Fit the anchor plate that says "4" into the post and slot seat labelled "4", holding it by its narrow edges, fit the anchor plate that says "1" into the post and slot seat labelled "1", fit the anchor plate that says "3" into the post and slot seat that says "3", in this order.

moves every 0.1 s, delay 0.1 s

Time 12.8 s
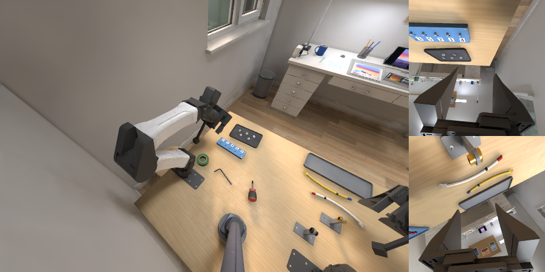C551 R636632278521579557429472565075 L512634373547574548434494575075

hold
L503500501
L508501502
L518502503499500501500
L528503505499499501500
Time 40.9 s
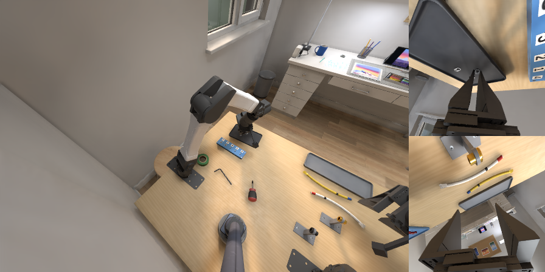C551 R636632278521579557429472565075 L549658381492590542401499483011

hold
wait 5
L501497498500501500495
L500491497499502500495
L498487492498506500500
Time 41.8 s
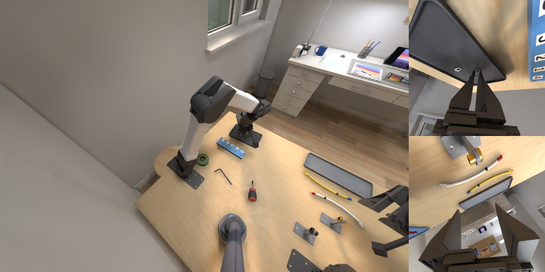C551 R636632278521579557429472565075 L548658380492590542401499484009

L498484486497511499500
L496484482496515498500
L493488477495518499500
L491492474494520500500
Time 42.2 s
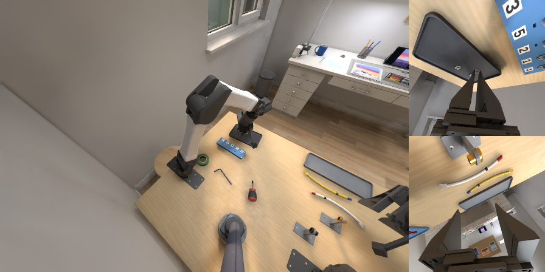C551 R636632278521579557429472565075 L547652375499592538400499499009

L491494473493521501500
L492495472493521501500
L493496472494520501500
L493497471494520502500
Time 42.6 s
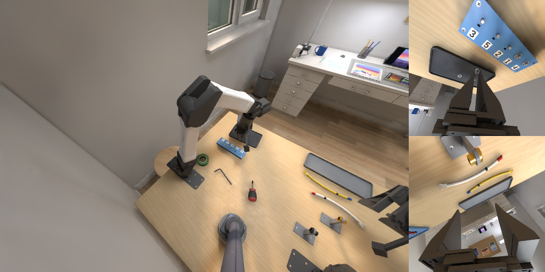C551 R636632278521579557429472565075 L544650364508595529404499527009

L493498471494520502500
L493499473494518502500
L494500475495515502500
L496503480497512502500
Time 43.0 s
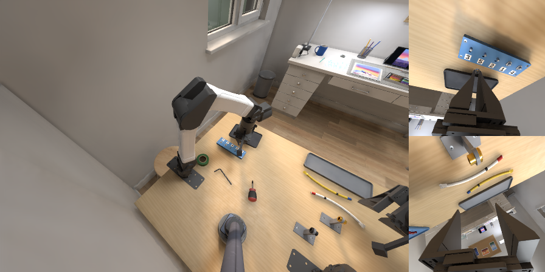C551 R636632278521579557429472565075 L542650354511598519414500551009

L497506484498509502500
L499507489498506501500
L502507493499504500500
L503507496
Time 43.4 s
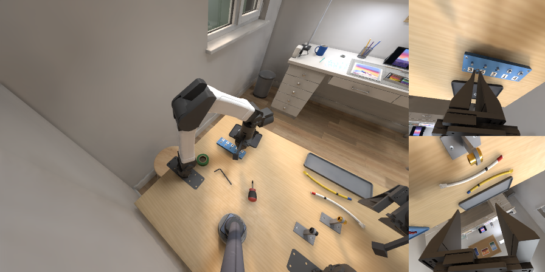C551 R636632278521579557429472565075 L541652349512598515420500560009

L502506496
L500505497
L500504498
hold
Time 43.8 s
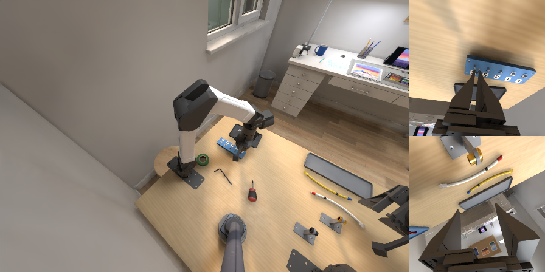C551 R636632278521579557429472565075 L542653348512598515421500561009

hold
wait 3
L503502498500501500500
L505501497
L506501498500501499500
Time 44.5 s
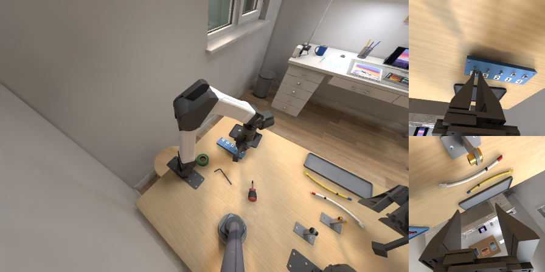C551 R636632278521579557429472565075 L542654347512598515421500561009

L505501500500501499500
L504502500
L503502500
L504502499
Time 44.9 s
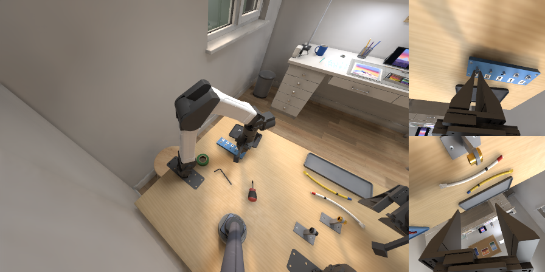C551 R636632278521579557429472565075 L543655347512598515421500562009

L504501499500501499500
L503500501500500499500
L503501503
hold
L505502500
L504503500
L503504500
L502506499
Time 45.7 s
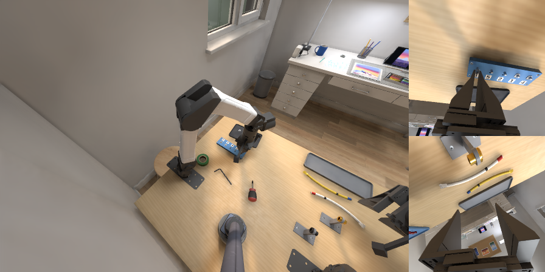C551 R636632278521579557429472565075 L543655347512598515422500562009

L502507499
hold
L502504500
hold
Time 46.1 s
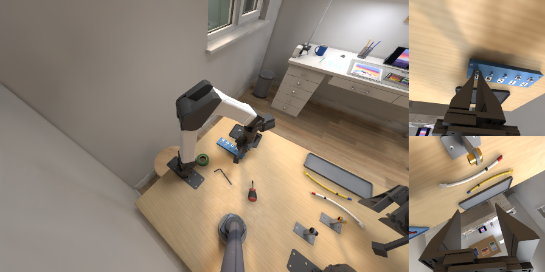C551 R636632278521579557429472565075 L543656347512598515421500562009

L502502499
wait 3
L501501499
L499500500
L497501501
hold
L499501500
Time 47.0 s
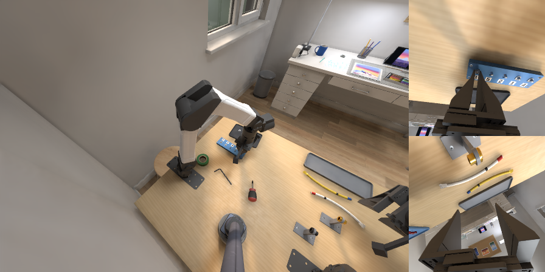C551 R636632278521579557429472565075 L543656347513598515422501562009

L501501499
L503502499
L502503500
hold
L501503500
hold
hold
L500500500500500500500
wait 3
L500500500500500500510
L500500500500500500508
hold
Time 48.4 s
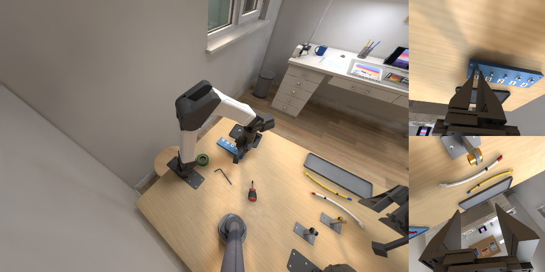C551 R636632278521579557429472565075 L543656347513598515421501562017

hold
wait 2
L501496500
L501491500500500500523
L499483501503500498500
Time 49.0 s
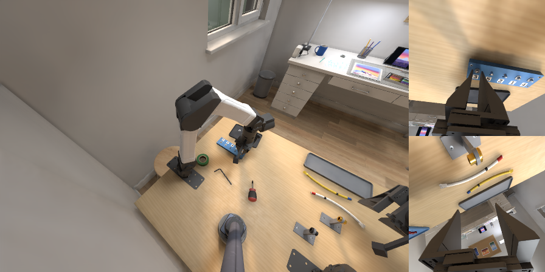C551 R636632278521579557429472565075 L543655347513598515422500562021

L497475503507500494500
L495471504510500492500
L492473503511500492500
L489477502510500493500
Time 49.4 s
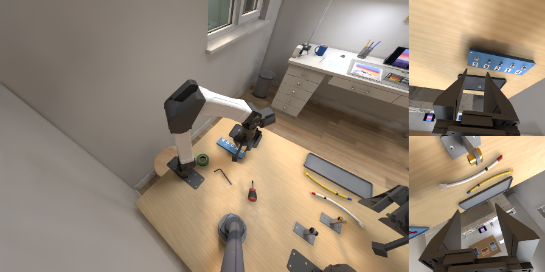C551 R636632278521579557429472565075 L542645348522594527422501562040

L489480501508499494500
L491484501506499496500
L492487501
L494492501
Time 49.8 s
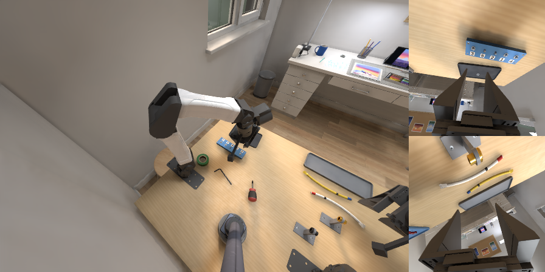C551 R636632278521579557429472565075 L539638349528590534421501562040

L496496500501500500500
hold
hold
hold
